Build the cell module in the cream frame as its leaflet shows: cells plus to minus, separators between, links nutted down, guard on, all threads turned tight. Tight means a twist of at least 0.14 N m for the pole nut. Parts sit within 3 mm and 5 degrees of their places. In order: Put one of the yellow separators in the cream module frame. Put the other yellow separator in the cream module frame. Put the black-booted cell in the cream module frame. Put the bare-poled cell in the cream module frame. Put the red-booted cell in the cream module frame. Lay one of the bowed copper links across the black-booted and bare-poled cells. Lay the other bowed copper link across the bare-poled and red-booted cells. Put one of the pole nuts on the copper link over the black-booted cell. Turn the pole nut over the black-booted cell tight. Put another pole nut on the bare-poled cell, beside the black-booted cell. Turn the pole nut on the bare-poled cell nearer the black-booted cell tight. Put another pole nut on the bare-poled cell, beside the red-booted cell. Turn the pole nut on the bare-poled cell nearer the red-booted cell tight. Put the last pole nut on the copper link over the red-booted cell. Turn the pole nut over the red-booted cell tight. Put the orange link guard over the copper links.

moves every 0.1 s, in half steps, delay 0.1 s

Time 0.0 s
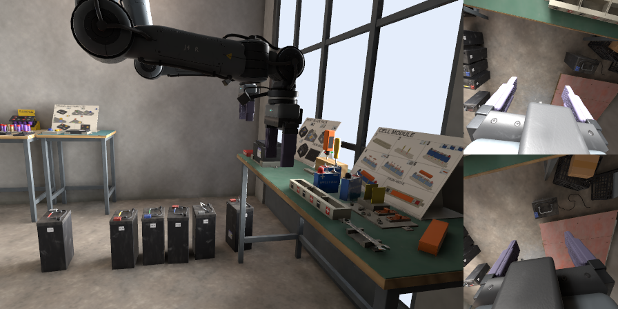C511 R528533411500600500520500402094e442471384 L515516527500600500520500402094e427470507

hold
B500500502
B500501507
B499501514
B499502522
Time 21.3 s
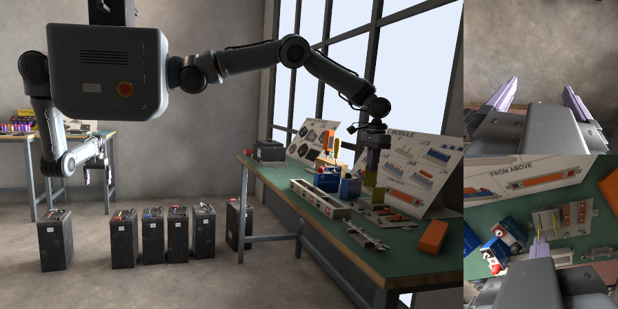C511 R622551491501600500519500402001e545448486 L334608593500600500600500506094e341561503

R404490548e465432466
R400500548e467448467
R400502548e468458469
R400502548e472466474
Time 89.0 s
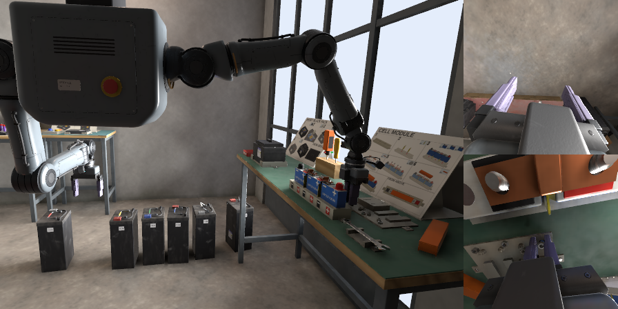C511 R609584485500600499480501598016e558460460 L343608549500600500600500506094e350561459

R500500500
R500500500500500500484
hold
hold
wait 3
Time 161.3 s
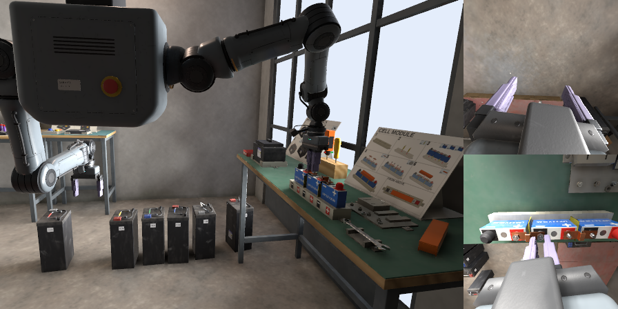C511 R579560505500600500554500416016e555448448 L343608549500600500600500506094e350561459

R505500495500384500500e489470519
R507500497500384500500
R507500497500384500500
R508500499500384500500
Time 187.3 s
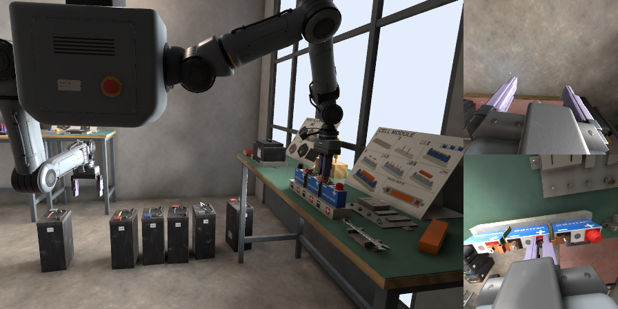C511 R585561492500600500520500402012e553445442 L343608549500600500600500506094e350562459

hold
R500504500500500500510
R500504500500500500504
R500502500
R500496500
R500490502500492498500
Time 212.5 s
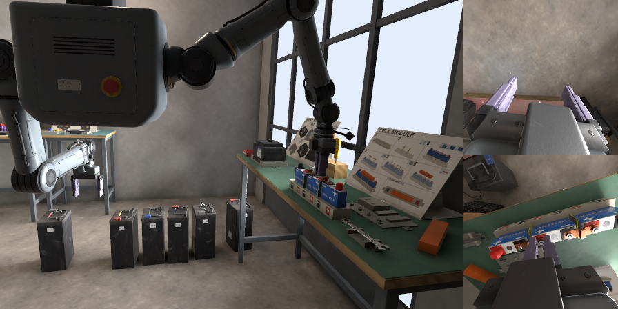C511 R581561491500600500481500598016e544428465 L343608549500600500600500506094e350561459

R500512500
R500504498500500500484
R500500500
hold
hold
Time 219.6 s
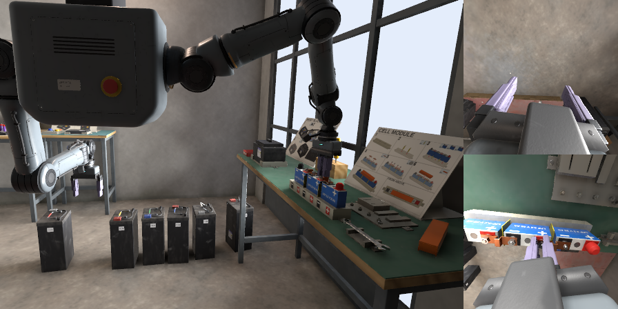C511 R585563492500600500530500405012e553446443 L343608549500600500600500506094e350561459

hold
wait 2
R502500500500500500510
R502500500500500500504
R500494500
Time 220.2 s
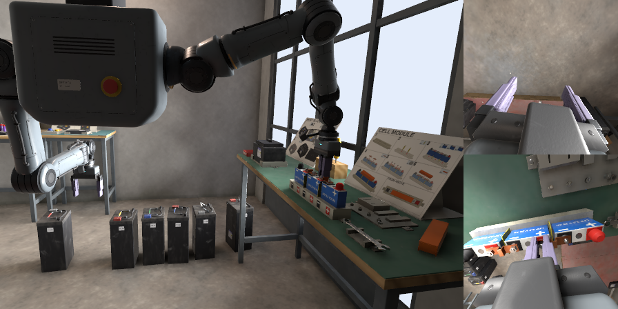C511 R585563492499600500520500402012e554446442 L343608549500600500600500506094e350561459

R500486500
R502480502500476500500
R499490504500432500500e493478519
R495500507500402500500
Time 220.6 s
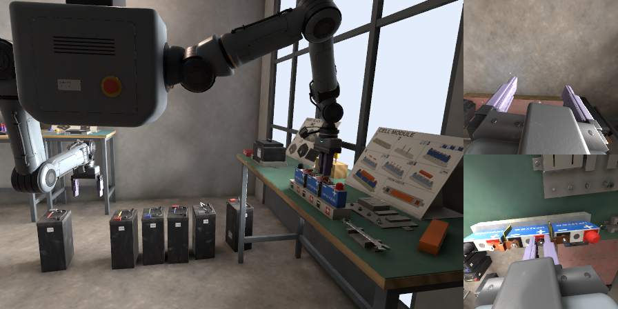C511 R585560492500600500543500410016e552443443 L344608549500600500600500506094e350561459

R493502507500392500500
R493500503500392500500
R496498501500392500500
R493500503500392500500
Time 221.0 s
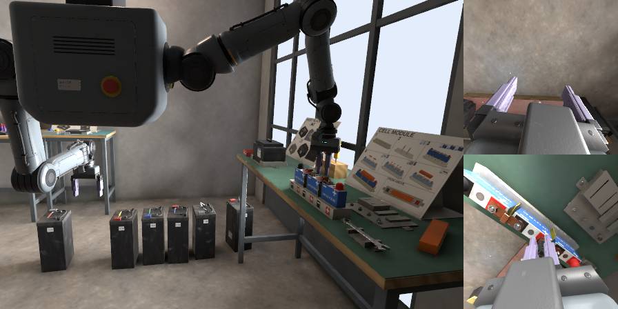C511 R584560493500600500596500472016e551438448 L343608549500600500600500506094e350561459

R492500501500392500500
R492500499500392500500e486474528
R494500499500392500500e485476532
R496504499500416500500
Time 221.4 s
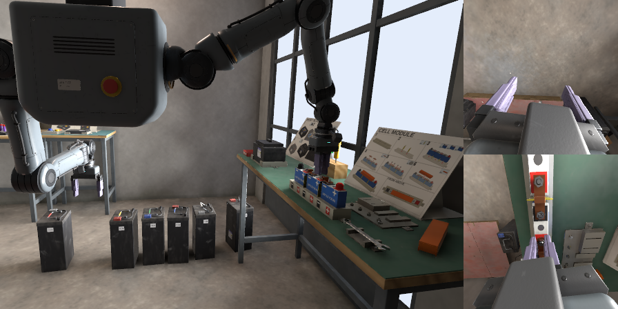C511 R582560493500600500585500552016e548433454 L343608549500600500600500506094e350561459

R498514498500460500500
R498516498
hold
R500502500500502500484
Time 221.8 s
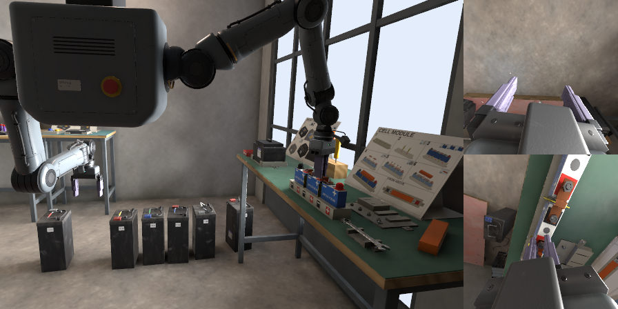C511 R582562493500600500575500566016e548434456 L343608549500600500600500506094e350561459

R502500500
hold
hold
hold
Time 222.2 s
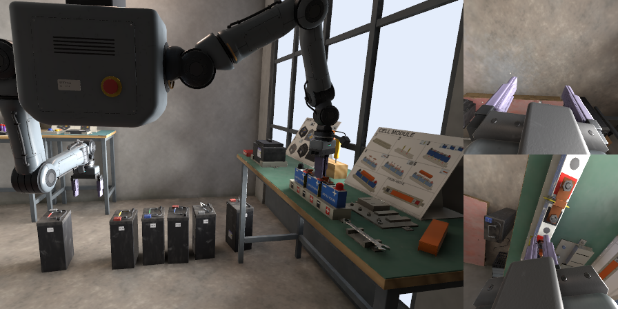C511 R582563493500600500575500566012e548434456 L343608549500600500600500506094e350561459

hold
R502500502500522500500
R504500503500560500500
R506500503500586500500
R506500501500594500500
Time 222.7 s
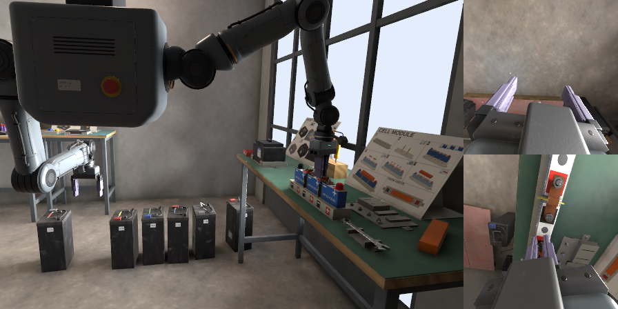C511 R583563493500600500591500541012e550437453 L343608549500600500600500506094e350561459

R506500501500596500500
R506500499500598500500
R506500499500576500500e506510487
R502500500500536500500
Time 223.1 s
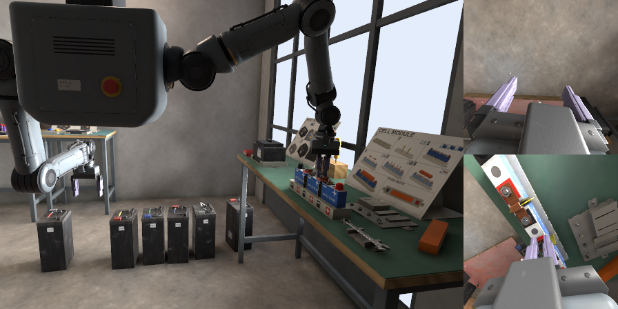C511 R584563493500600500596500472013e552440449 L343608549500600500600500506094e350561459

hold
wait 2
R500500500500502500510
R500500500500502500503
hold
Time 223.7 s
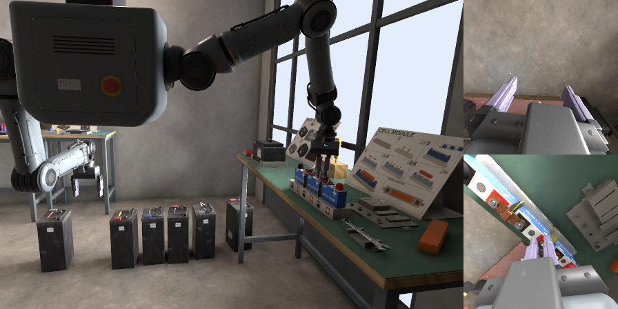C511 R584563493500600500593500464013e552440449 L343608549500600500600500506094e350561459

hold
hold
hold
hold
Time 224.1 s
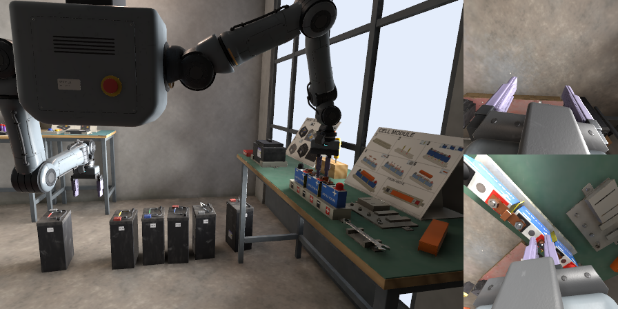C511 R584563493500600500593500463016e552440449 L343608549500600500600500506094e350561459

hold
R500488500
R502476498500498500500
R515462482500492500500
R528458462500484500506
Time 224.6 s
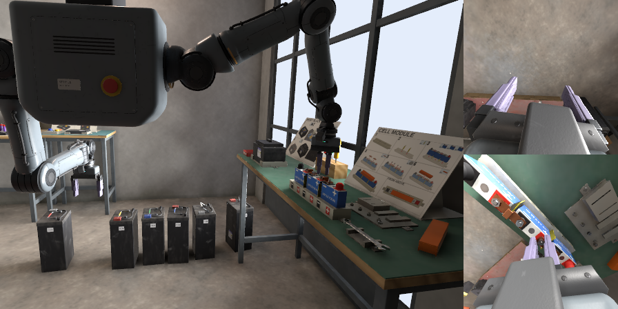C511 R585558492500600500594500466016e550437447 L343608549500600500600500506094e350561459

R541482441500476500500
R551516426500470500500
R554532421500466500500
R554532421500466500500
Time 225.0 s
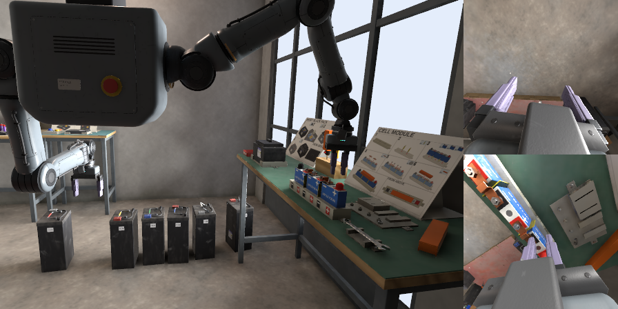C511 R596558477500600500599500487022e549436445 L343608549500600500600500506094e350561459

R556530421500468500500
R556530421500468498500
R556532421500468498500
R554534423500468500500
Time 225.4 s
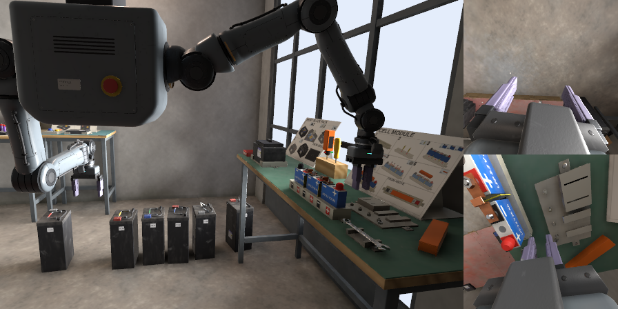C511 R608565459500600500599500512022e552442445 L343608549500600500600500506094e350561459

R546544432500470500500
R538554445500476498500
R523552467500486498500
R510540487
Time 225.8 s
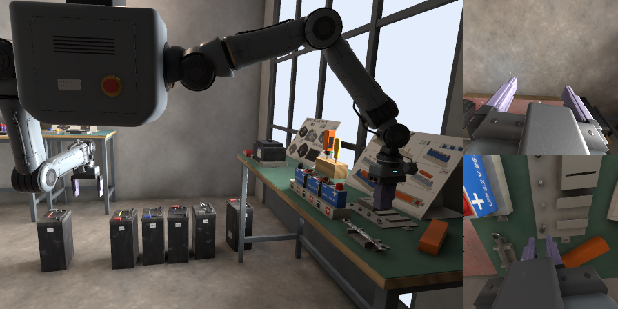C511 R617576447500600500595500531022e557453445 L343608549500600500600500506094e350561459

R502522498500500500500
hold
hold
R500500500
R500504500500500498496
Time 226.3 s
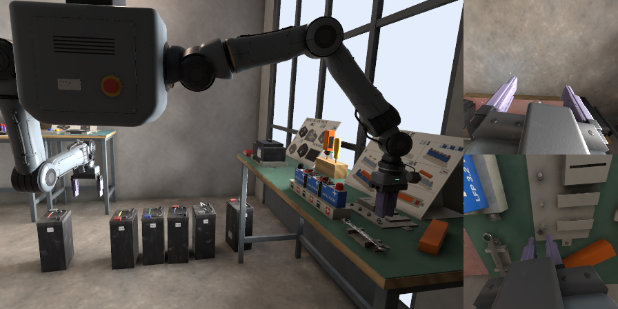C511 R617579446500600500595500531022e557456446 L343608549500600500600500506094e350561459

R502514500
R502524500500502500500
R500524500
R500518498500502500500
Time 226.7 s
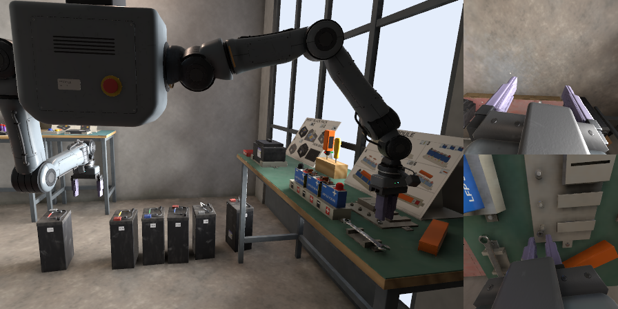C511 R617583446500600500595500530018e558459446 L343608549500600500600500506094e350561459

R500514498
R500512500
R500508500
hold
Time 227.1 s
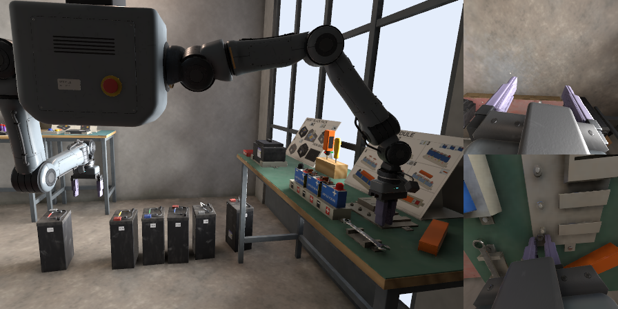C511 R617586446500600500596500529018e559462447 L343608549500600500600500506094e350561459

hold
R500500500500500500482
hold
hold
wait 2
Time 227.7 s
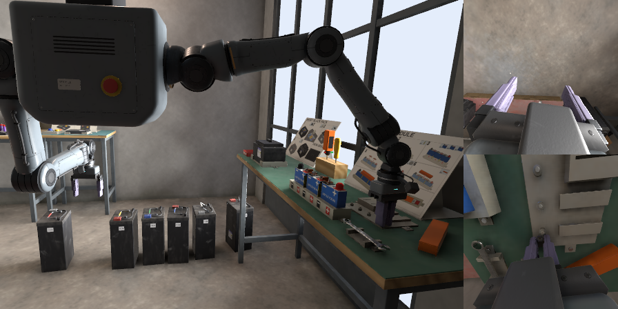C511 R617586446500600500596500529014e559462447 L343608549500600500600500506094e350561459

hold
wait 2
R500486500
R500468502500498500500
R497440504500494500500
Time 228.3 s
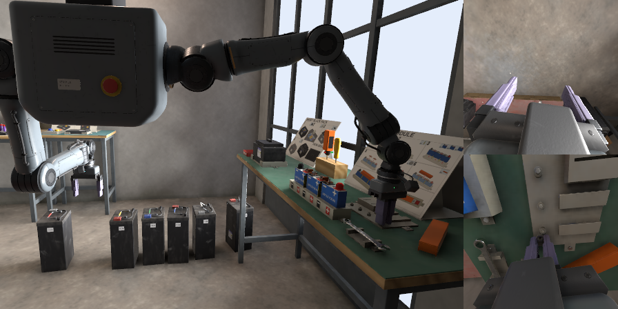C511 R617582446500600500595500530013e558459446 L343608549500600500600500506094e350561459

R490420511500486500500
R476420529500464500500
R461434547500444502500
R454454556500434502500e475440537
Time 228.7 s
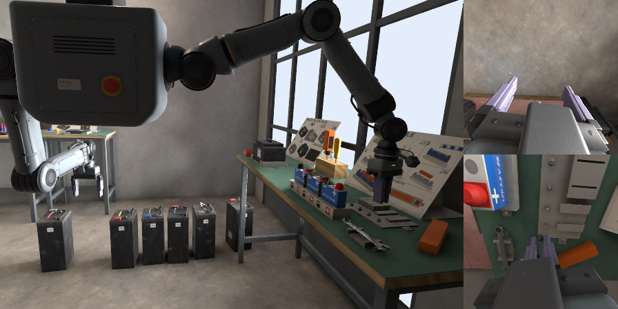C511 R612566452501600500584499554014e553442447 L344608549500600500600500506094e350561459

R451468558500430502500e476450543
R452474556500430502500
R454472556500430500500
R452472556500430500500
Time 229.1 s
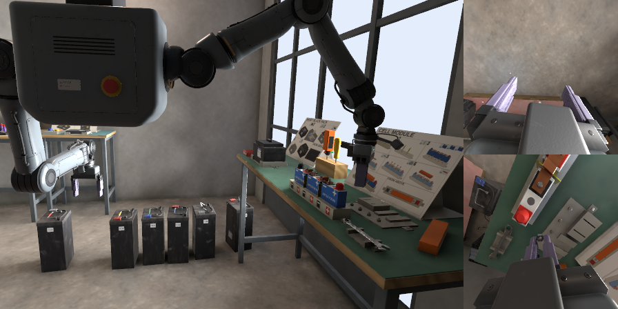C511 R601559465501600500544500590014e547432457 L343608549500600500600500506094e350561459

R452474556500430502500
R454474556500430502500
R456478552502436500500
R468496538502454500500
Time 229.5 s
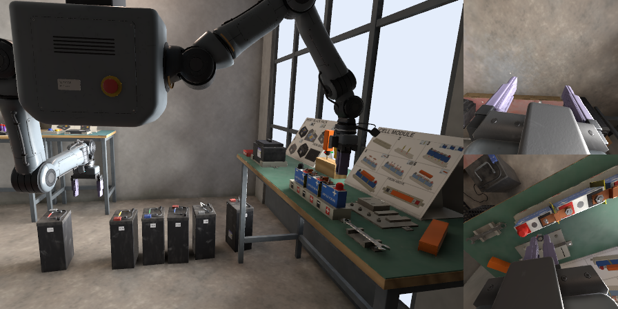C511 R591553477501600500493500600014e540424465 L343608549500600500600500506094e350561459

R483512520500474500500
R493512509500488502500
R498504502
hold
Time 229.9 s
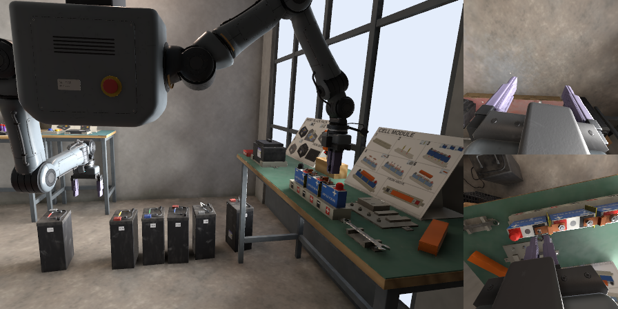C511 R588555480500600500480500598013e540425467 L343608549500600500600500506094e350561459

R500500500
R500502500
R500510500
R500518498
R500520498500500498500
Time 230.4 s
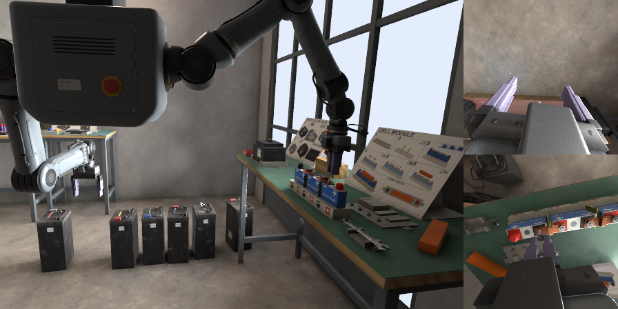C511 R588557480500600500480500598013e542426467 L343608549500600500600500506094e350561459

R500518498e507512509
R500514500
R502510500
R500508500
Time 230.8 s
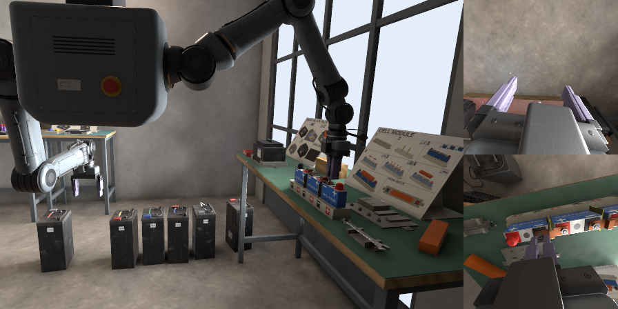C511 R588561480501600500480500598013e543428468 L343608549500600500600500506094e350561459

R500506500
R500504500
hold
hold
R501504496500550500500
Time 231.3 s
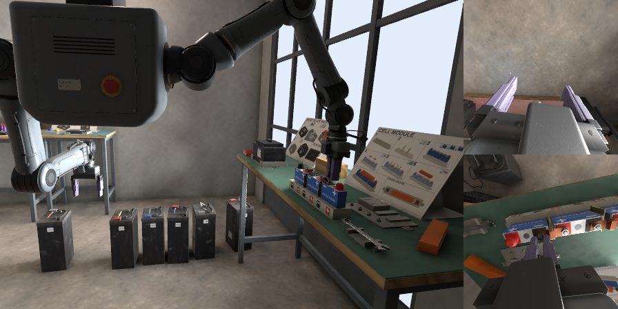C511 R588561480500600500480500598013e543429468 L343608549500600500600500506094e350561459

R499504492500600500500
R497504492500616500500
R495504491500616500500
R495504493500618500500e508506461
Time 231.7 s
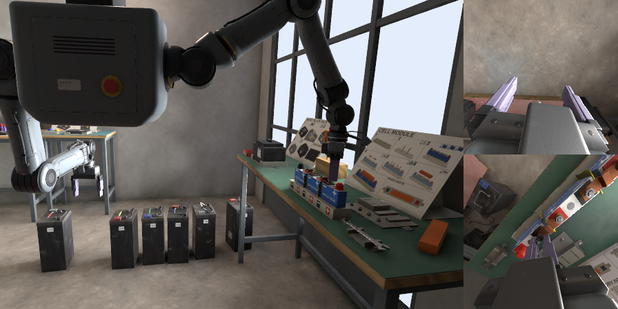C511 R588561478500600500558500581013e545429458 L343608549500600500600500506094e350561459

R493504495500618500500
R490504497500618500500
R490504499500618498500
R490504501500618498500
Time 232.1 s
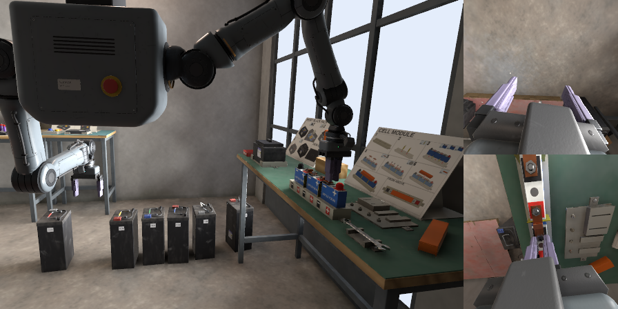C511 R586561477500600500600500505013e546431449 L343608549500600500600500506094e350561459

R492504503502618500500
R493504505502618500500e507518469
R493504507500616500500
R495504509500618500500
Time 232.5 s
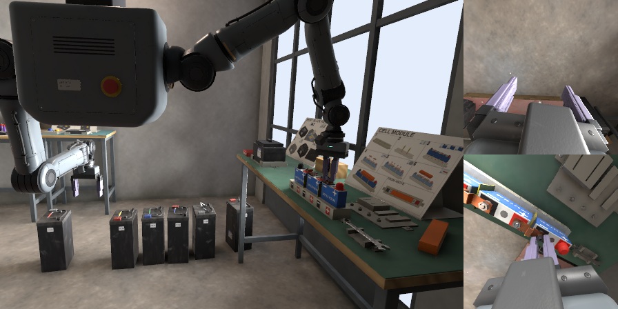C511 R584561478500600500567500425013e548434442 L343608549500600500600500506094e350562459

R497504510500610500500
R499504506502568500500
hold
R502504500500504500500
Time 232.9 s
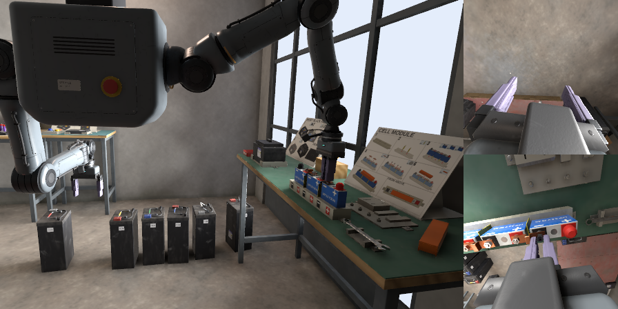C511 R584561479500600500520500402013e549438438 L343608549500600500600500506094e350562459

hold
hold
R500504500500500498510
hold
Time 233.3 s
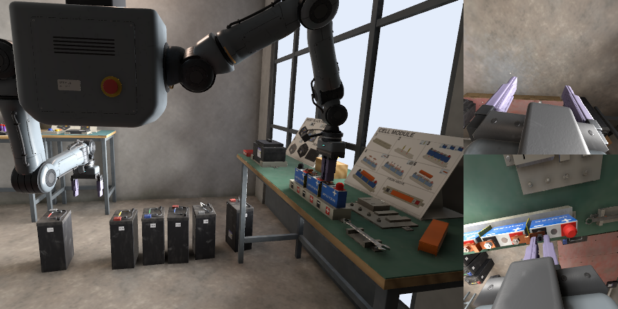C511 R583561479500600500520500402013e549438438 L343608549500600500600500506094e350562459

R502502500
R502496500
R502490500500494500500
R501488504502454500492
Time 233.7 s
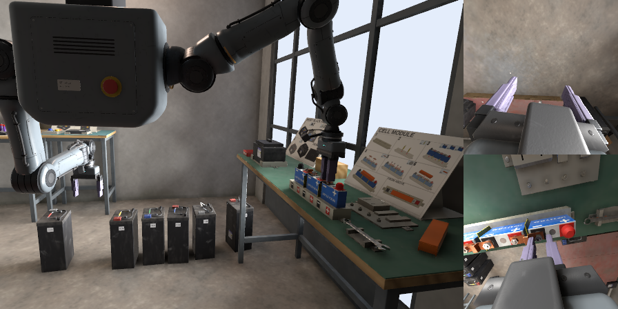C511 R584561478500600499522499402023e548437438 L343608549500600500600500506094e350562459

R502494500502412500500
R502498498500394500500e492476531
R505500495500392500500
R507498495500392500500
